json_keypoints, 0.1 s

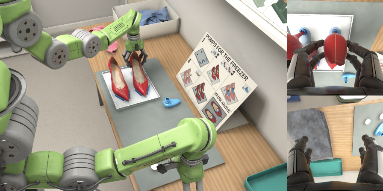R 480 -253 256, 0 0 -100, 0 100 0, 126, tips 18 -74 147, 18 74 147, -18 74 147, -18 -74 147. L 515 524 108, 1 -5 -100, 100 9 1, 46, tips 19 31 146, 18 -32 146, -18 -32 146, -18 31 146. Base. Camera 262 -593 1041, 18 67 -72, 97 -26 0
{"right": {"points": [480.2, -253.1, 375.5, 480.0, -326.1, 255.6, 480.0, -180.0, 255.5], "thumb": [18.4, -73.8, 146.7], "index": [18.4, 73.7, 146.7], "middle": [-18.4, 73.7, 146.7], "ring": [-18.4, -73.7, 146.7]}, "left": {"points": [513.5, 530.1, 228.3, 547.8, 527.2, 108.7, 481.9, 521.2, 108.2], "thumb": [18.7, 30.6, 145.9], "index": [18.4, -31.5, 146.1], "middle": [-18.4, -32.5, 146.1], "ring": [-18.4, 31.4, 146.1]}, "base": [0.0, 0.0, 0.000]}

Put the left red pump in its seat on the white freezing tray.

{"right": {"points": [480.3, -253.1, 375.5, 480.0, -326.1, 255.5, 480.0, -180.0, 255.6]}, "left": {"points": [512.9, 530.4, 227.7, 545.1, 527.1, 108.0, 483.3, 521.5, 107.7], "thumb": [18.7, 31.6, 145.9]}, "base": [0.0, 0.1, 0.000]}
